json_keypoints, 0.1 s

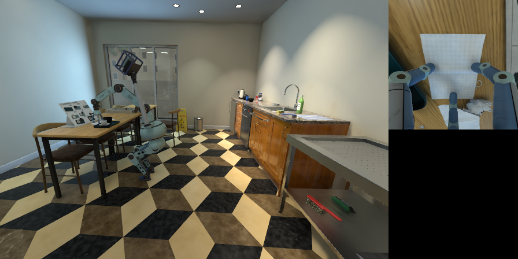R 563 31 15, 0 -1 -100, 66 -75 0, 80, tips 0 -48 147, 42 24 147, -41 24 147. Base. Camera -691 1984 493, 2 -96 -27, -100 -3 2
{"arm": {"points": [562.8, 32.1, 135.4, 529.7, 68.7, 15.2, 595.7, -5.8, 15.6], "thumb": [0.0, -48.0, 146.5], "index": [41.5, 23.7, 146.8], "middle": [-41.1, 24.0, 146.7]}, "base": [0.0, 0.0, 0.000]}

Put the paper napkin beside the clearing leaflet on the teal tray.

{"arm": {"points": [562.8, 32.1, 132.4, 533.8, 64.1, 12.3, 591.6, -1.1, 12.5], "thumb": [0.0, -36.0, 146.5], "index": [31.6, 17.7, 146.8], "middle": [-31.1, 18.0, 146.7]}, "base": [-0.1, -0.1, 0.000]}
